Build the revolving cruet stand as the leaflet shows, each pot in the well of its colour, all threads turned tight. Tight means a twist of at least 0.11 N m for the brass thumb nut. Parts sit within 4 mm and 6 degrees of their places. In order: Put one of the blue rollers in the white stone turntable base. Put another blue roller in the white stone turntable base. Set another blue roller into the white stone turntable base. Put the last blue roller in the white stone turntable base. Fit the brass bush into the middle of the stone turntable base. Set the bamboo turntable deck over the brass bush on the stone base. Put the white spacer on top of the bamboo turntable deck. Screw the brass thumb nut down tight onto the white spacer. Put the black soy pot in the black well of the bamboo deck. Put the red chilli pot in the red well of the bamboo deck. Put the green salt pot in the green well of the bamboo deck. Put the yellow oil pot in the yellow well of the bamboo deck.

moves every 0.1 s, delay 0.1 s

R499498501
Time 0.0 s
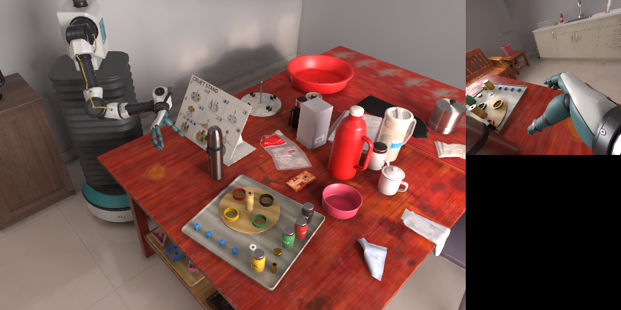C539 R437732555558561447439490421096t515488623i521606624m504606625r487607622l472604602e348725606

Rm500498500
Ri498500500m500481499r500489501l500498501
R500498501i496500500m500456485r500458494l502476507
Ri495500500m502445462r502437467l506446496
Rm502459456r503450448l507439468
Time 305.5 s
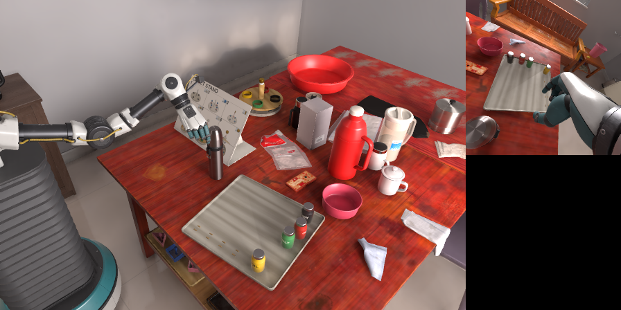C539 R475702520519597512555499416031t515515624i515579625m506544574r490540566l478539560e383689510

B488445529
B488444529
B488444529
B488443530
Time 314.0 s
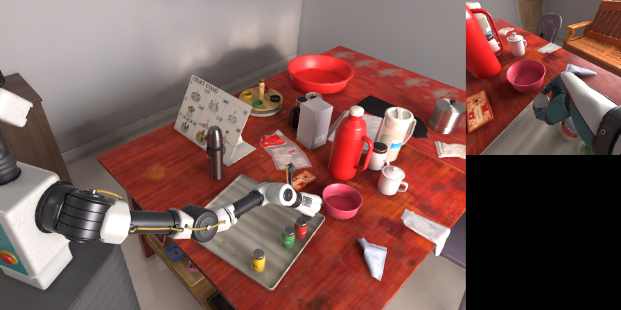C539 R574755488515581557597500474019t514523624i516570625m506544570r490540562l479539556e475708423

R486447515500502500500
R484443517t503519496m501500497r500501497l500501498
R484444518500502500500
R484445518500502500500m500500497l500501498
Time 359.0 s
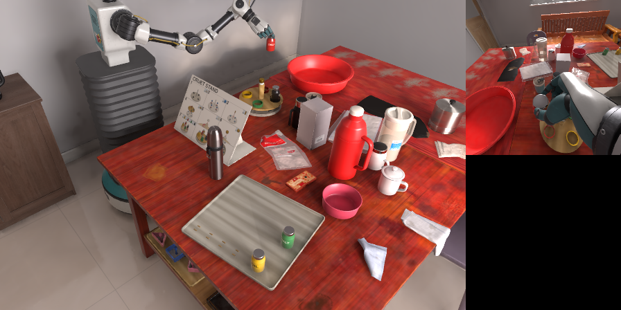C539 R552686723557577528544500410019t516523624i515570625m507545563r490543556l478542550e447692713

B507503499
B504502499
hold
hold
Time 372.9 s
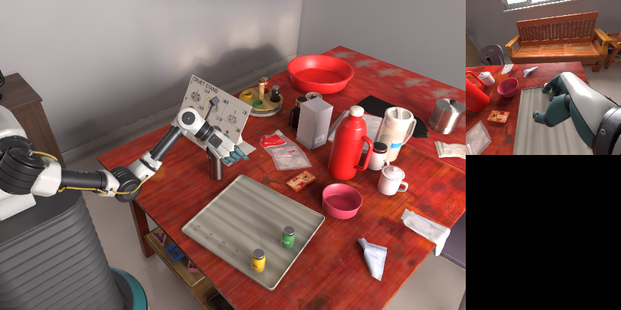C539 R510703496559573535550500414030t515516624i515578625m507544574r490540566l479539559e410713470

B499457500
B499462500
B499465500
B498468500
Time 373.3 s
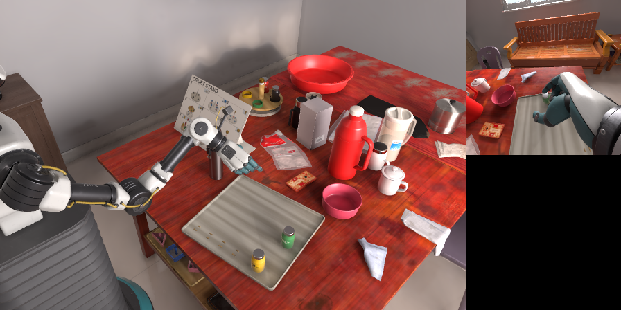C539 R521703482559573535550500414030t515516624i515578625m507544574r490540566l479539559e421713456

B499473500
B499477500
B499481500
B499485501
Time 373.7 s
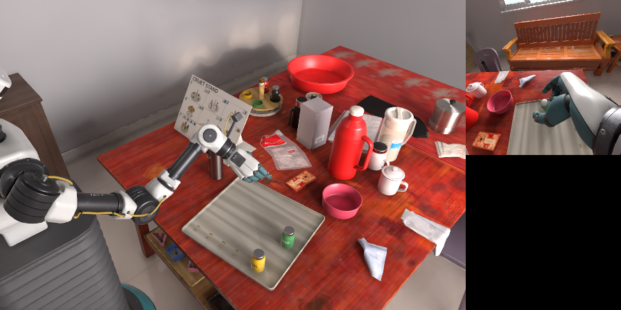C539 R528703473559573535550500414030t515516624i515578625m507544574r490540566l479539559e429713445

B500490500
hold
hold
hold
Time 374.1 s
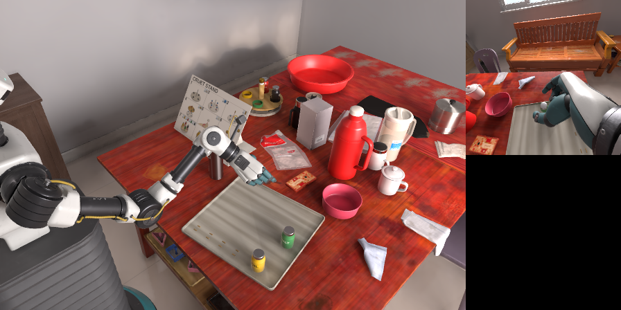C539 R530703471559573535550500414030t515516624i515578625m507544574r490540566l479539559e431713443

hold
hold
hold
R503510495500498500500t500499500
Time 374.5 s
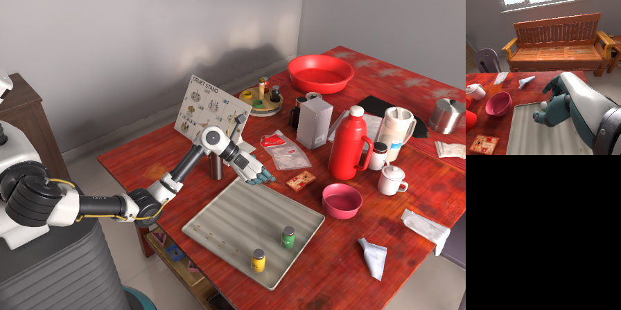C539 R530703471559573535550500414030t515516624i515578625m507544574r490540566l479539559e431713443

R506523491500496500500
R511538484500494500500
R514544481501494499500
R515549478500493499500
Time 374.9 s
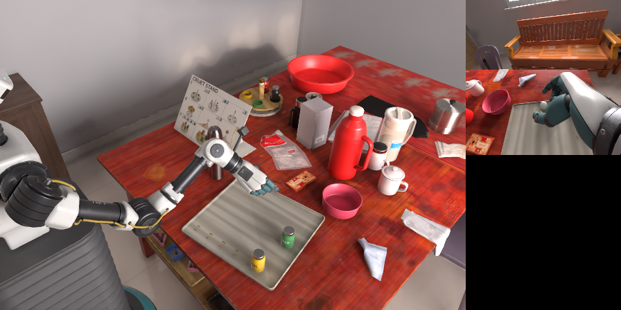C539 R533713467557573538555500417031t515515624i515578625m507544574r490540566l479539559e431718438

R515549479500492499500
R515550478500492500500
R515549479501493500500
R515547480501493499500
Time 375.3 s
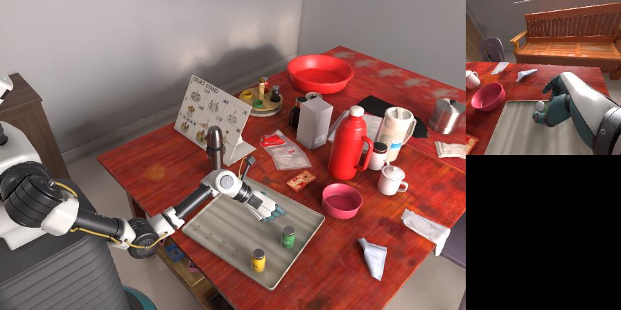C539 R541736458552572545564501423031t515515624i515578625m507544574r490540566l479539559e430726421

R514544481500493499500
R511534484500495499500
R507523489500497500500
R502511495500498500500
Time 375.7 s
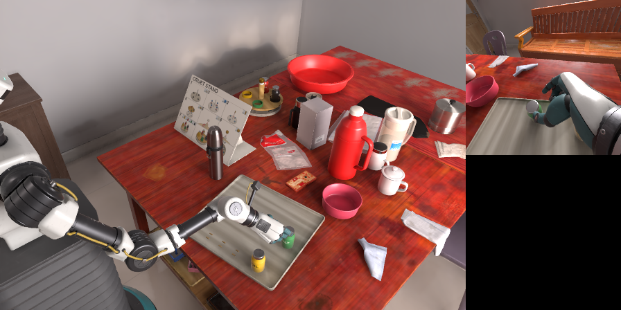C539 R545750452550572549570500428031t515515624i515578625m507544574r490540566l479539559e431727414

hold
hold
R499497500
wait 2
R503504507
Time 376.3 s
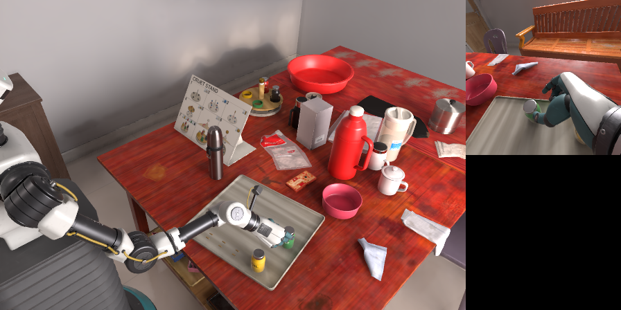C539 R546753451549572549571500429031t515515624i515578625m507544574r490540566l479539559e431727413

R506510513
R508515516
R509514514500500499500
R508512511
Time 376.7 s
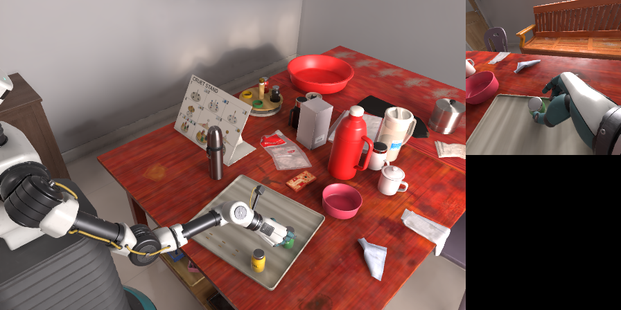C539 R549757456549572549571500429031t515515624i515578625m507544574r490540566l479539559e433725417

R506509508
R503505505
hold
hold
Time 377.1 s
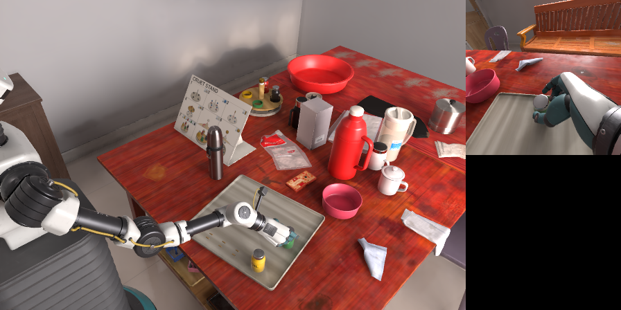C539 R552761459549572549571500429031t515515624i515578625m507544574r490540566l479539559e436721422

hold
R498498500500501500500t500505500i500495500
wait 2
Rt500504500i500496500
Ri500496500
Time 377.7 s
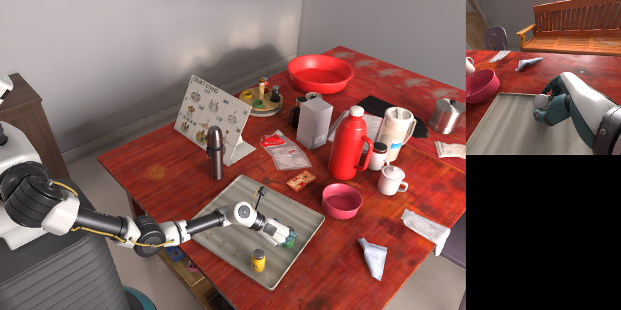C539 R551761459550572549570500428024t515519624i515573625m507544574r490540566l479539559e436721422

Rt500503500
Rt500503500i500501500
Ri500497500
Rt500510498i501489498m500500498r500500498l500500498
R499496500t501517496i502481495m500500497r500500497
R499489500t501518496i502481495m500500497r500500497l501500497
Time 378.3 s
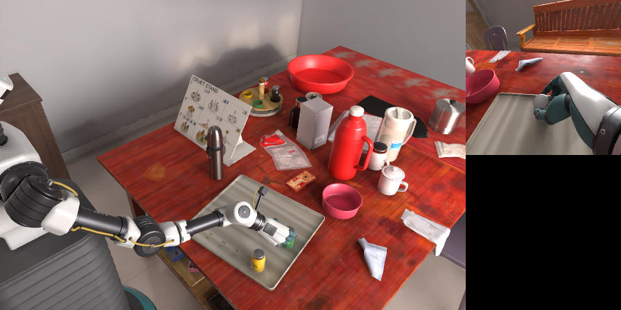C539 R551761459550572549570500429020t515522624i515571625m507544573r490540566l479539559e436721422

R499479500t502520495i503480495m500500497r500500497
R499468503m500500497r500500497l501501498
R499460507m500500497r500500497l500500498
R499452513m500500497r500500497l500500498
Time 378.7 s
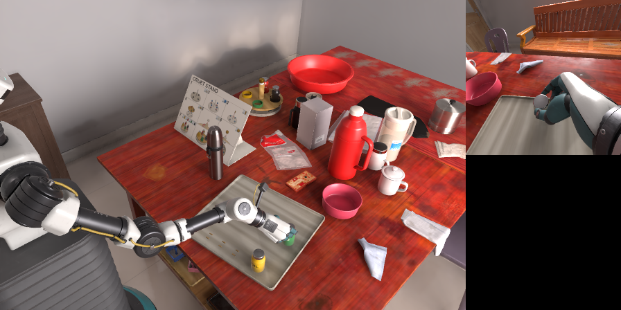C539 R552755459550572549570500428019t515523624i516569625m507544569r490540562l479540556e436721422

R499447517
R499444520m500500497r500501497l500501498
R500444520
R500444520
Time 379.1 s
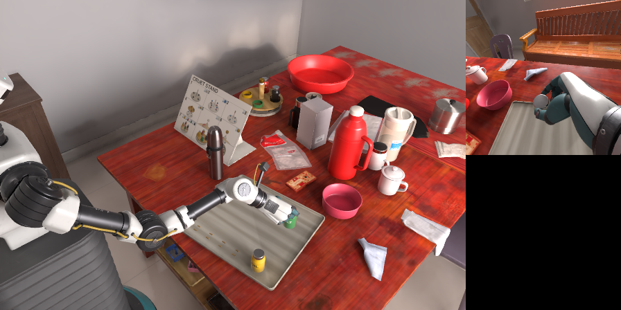C539 R552736465550572549570500428019t515523624i516569625m507544566r490540559l479540553e438717426

R500444519m500501498r499501499l500501498
R499444519500499500500
R499444519
R499444519t503520495r500501499
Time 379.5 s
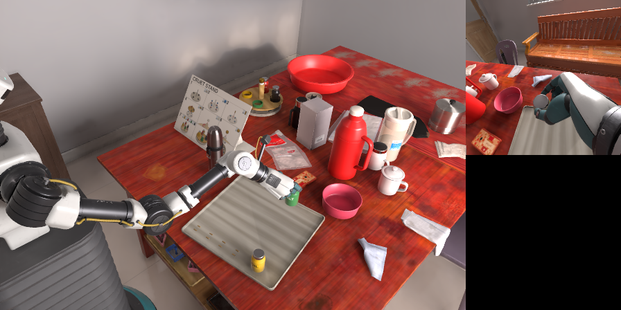C539 R552712474549572549570500429019t515523624i516569625m507545563r490542557l478541551e443706437

R500446518
R499451517
R499458515
R499468510
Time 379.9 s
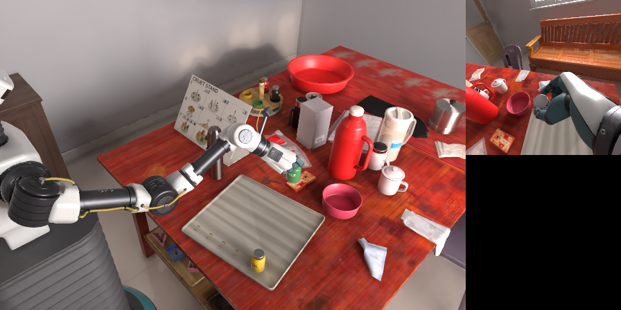C539 R553695480549572549571500429019t515523624i516569625m507545563r490542556l478541551e445696443

R499477507
R498487504
hold
hold
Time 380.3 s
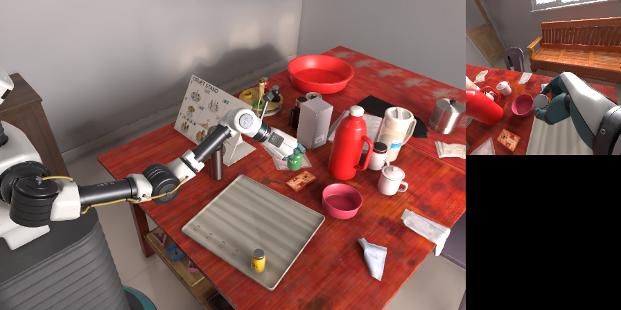C539 R553686483549572549571500429019t515523624i516569625m507545563r490542556l478541551e447689446

R498498499
hold
B500501500
B499505498
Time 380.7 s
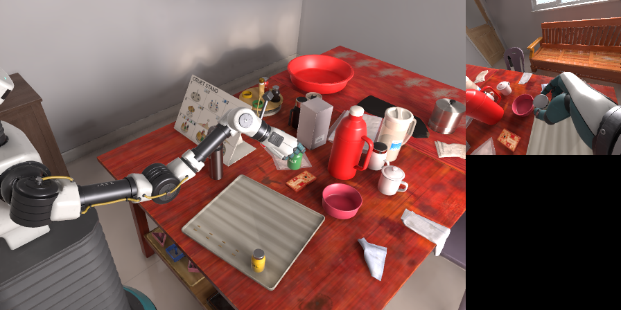C539 R553686483549572549571500429019t515523624i516569625m507545563r490542556l478541551e447689446

B499511495
B498517493
B498523491
B497528489
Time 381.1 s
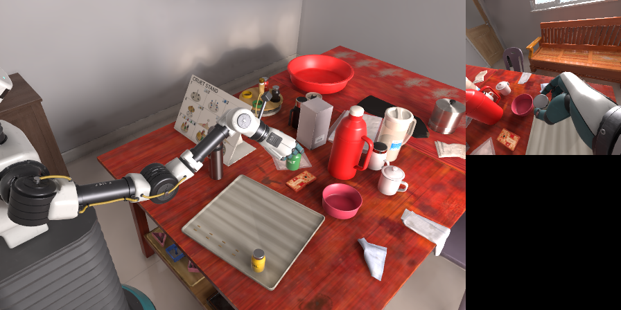C539 R551686483550572549570500428019t515523624i516569625m507545563r490542556l478541551e444689448

B496533486
B495538484
B495543482
B495548481
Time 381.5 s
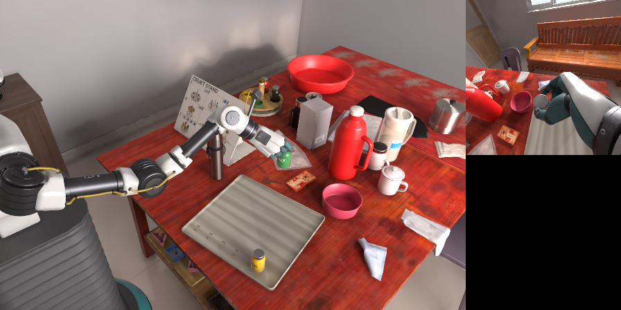C539 R543686485552572547567500426019t515523624i516569625m507545563r490542556l478541551e435689453

B495552479
B495557477
B494560476
B494563474
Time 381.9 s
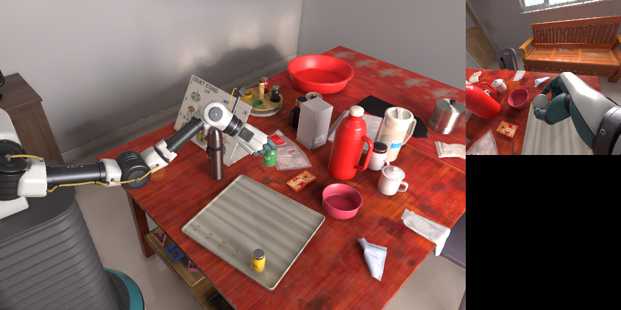C539 R530686488554572544562500422019t515523624i516569625m507545563r490542556l478541551e421689463

B494566473
B494568472
B493570472
B493571470
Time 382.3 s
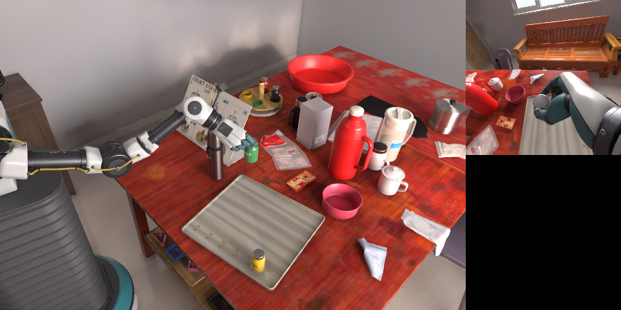C539 R515686493558572539556500417019t515523624i516569625m507545563r490542556l478541551e404689476

B493572470
B493572470
B493573471
B493573471
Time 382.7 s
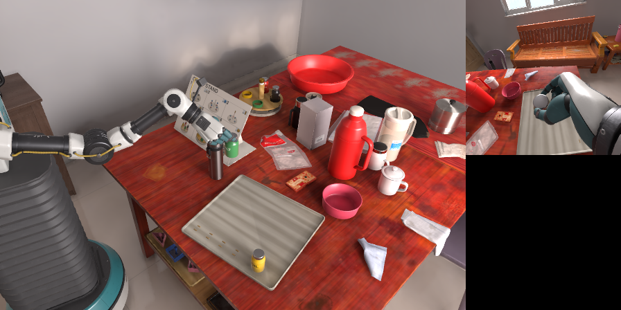C539 R498686500561572534549500413019t515523624i516569625m507545563r490542556l478541551e386689492

Rt504520495r500501500 B493572471
B493570471
B494567472
B494566473
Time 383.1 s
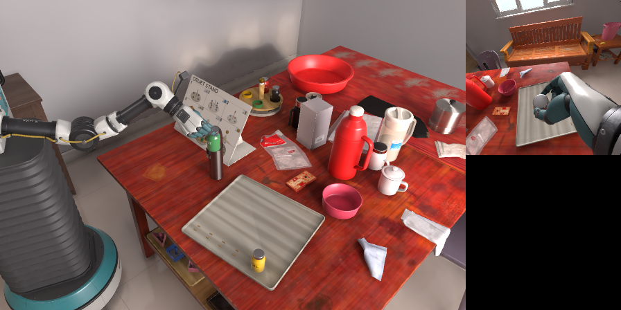C539 R482685508563572529541500409019t517523624i516569625m507545563r490543556l478541551e370689510

B494563474
B494559476
B494556477
B494553478
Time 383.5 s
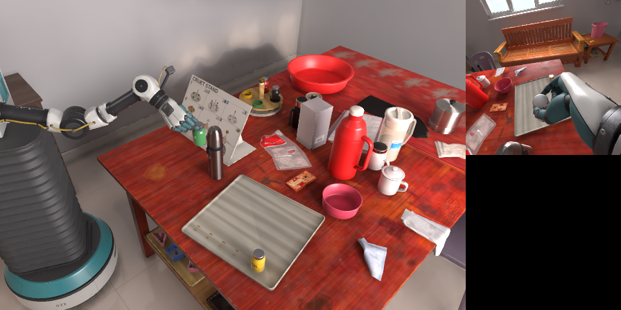C539 R469686517565572524535500406019t517523624i516569625m507545563r490543556l478541551e357689527

Rt501520495 B495547480
B496543483
B496539485
B496533486
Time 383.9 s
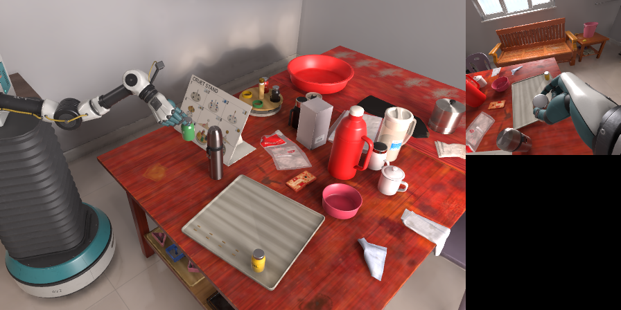C539 R458686523567572520529500404019t517523624i516569625m507545563r490543556l478541551e347689540

B497527488
B497522491
B498517494
B499511495
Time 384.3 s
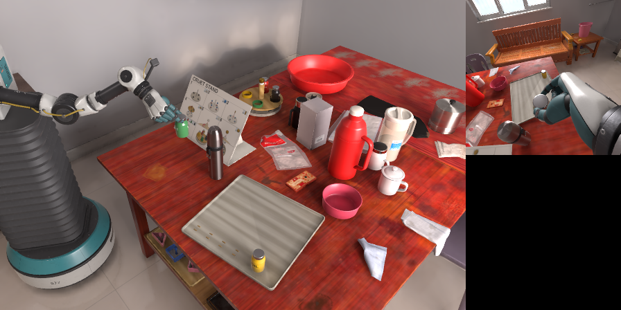C539 R453686528567572518526500403019t517523624i516569625m507545563r490543556l478541551e342689548

B500505498
hold
hold
hold
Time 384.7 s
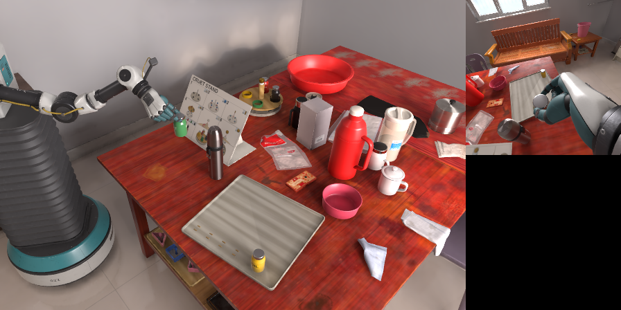C539 R452686529567572517525500403019t517523624i516569625m507545563r490543556l478541551e341689551

hold
hold
hold
hold
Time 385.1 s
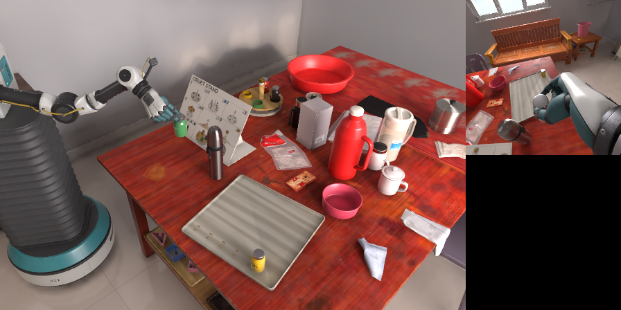C539 R451686529567572517525500403019t517523624i516569625m507545563r490543556l478541551e341689551

hold
B501501500
B503503500
B507507500
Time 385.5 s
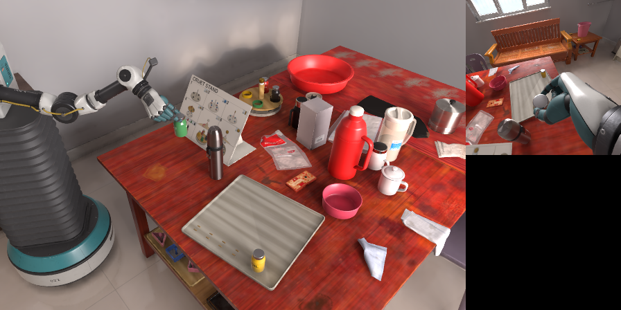C539 R451686529567572518525500403019t517523624i516569625m507545563r490543556l478541551e341689551

R499498503 B511511500
Rt500520495 B516516501
B520520501
B524524501
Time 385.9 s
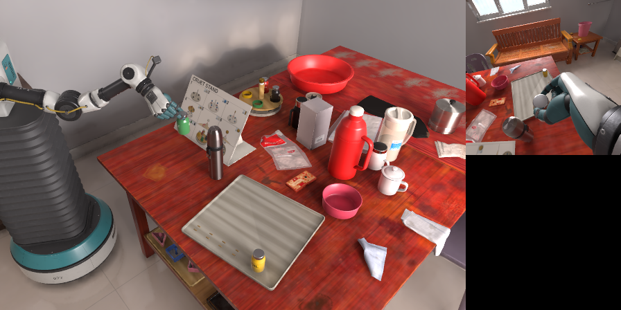C539 R455686534567572518525500403019t516523624i516569625m507545563r490543556l478541551e345689556

B528528501
B531532501
B534535501
B537538501
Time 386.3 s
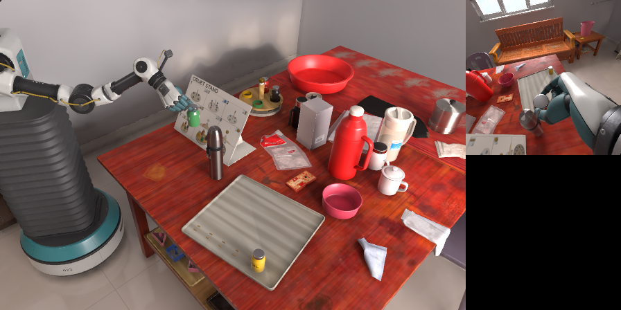C539 R464686548567572518525500403019t515523624i516570625m507545563r490543556l478541551e354689570

Rt503520495 B540540501
B543543501
B545545502
B548548502
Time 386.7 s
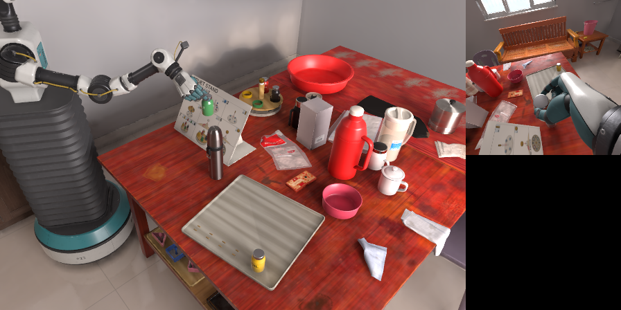C539 R477686568567572518526500403019t515523624i516569625m507545563r490543556l478541551e367689589

B549549502
B549549502
B549550502
B550551501
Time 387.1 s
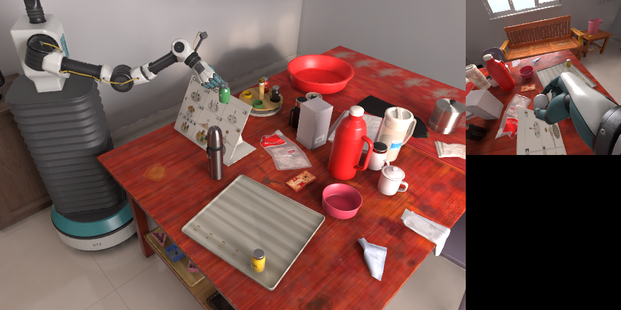C539 R494686593567572518526500403019t515523624i516569625m507545563r490543556l478541551e383689613

B551551501
B550550502
B549549502
B548548502
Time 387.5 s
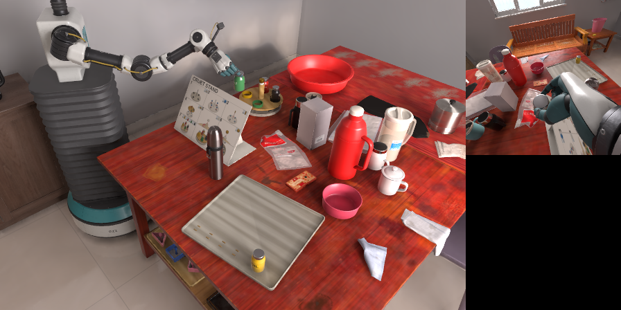C539 R510686618567572519527500404019t515523624i516569625m507545563r490543556l478541551e399689638

B546547501
B544545501
B542542501
B539540502
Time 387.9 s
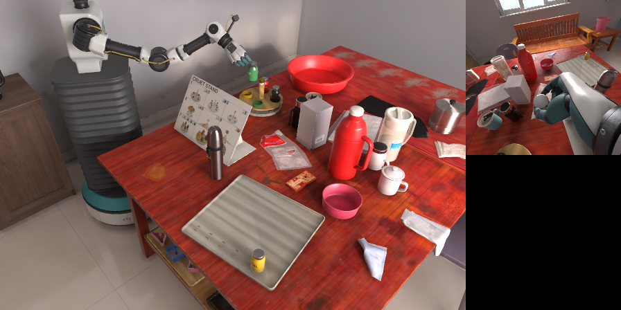C539 R525686642567572519527500404019t515523624i516569625m507545563r490543556l478541551e414689661

B537537502
B533534501
B530530501
B526527501
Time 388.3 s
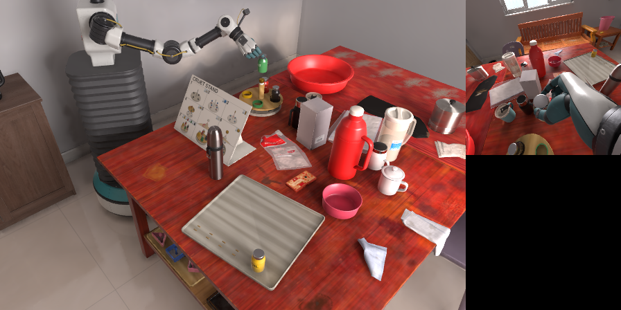C539 R538686661567572519527500404019t515523624i516569625m507545563r490543556l478541551e427690680

B523523501
B519519500
Rt504520495 B515514500
B510510500
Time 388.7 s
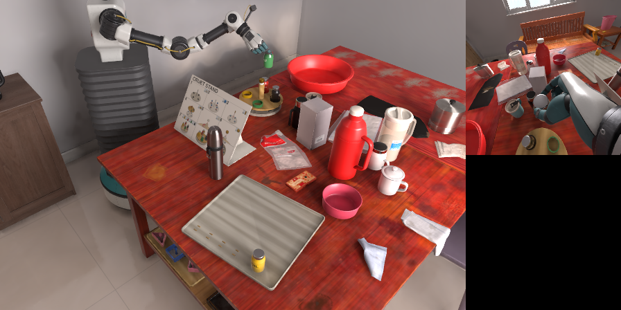C539 R545686673567572519527500404019t515523624i516569625m507545563r490543556l478541551e434690692

B506506500
hold
hold
hold
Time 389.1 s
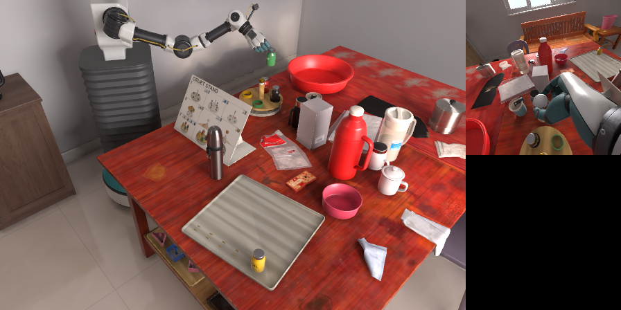C539 R547686677567572519527500404019t517523624i516569625m507545563r490543556l478541551e437690695

Rt501520495
hold
hold
hold
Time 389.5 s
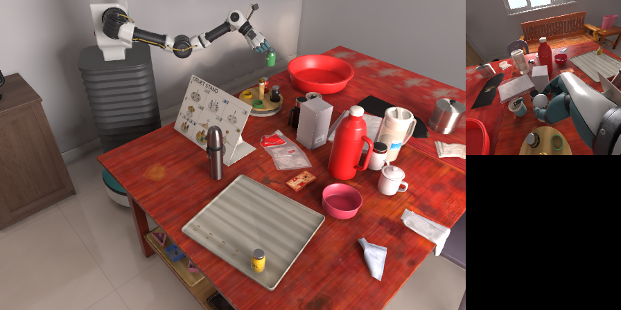C539 R547686676567572519528500404019t517523624i516569625m507545563r490543556l478541551e436689695

hold
R487499506
R477503512
R470516516
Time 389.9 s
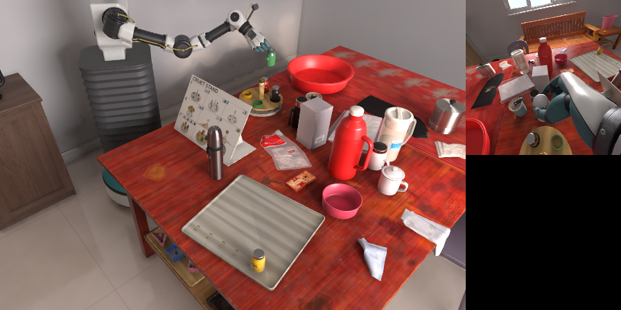C539 R545686678567572519527500404019t517523624i516570625m507545563r490543556l478541551e435694696

R472531515
R479547511500501500500
R488555507
R494558503
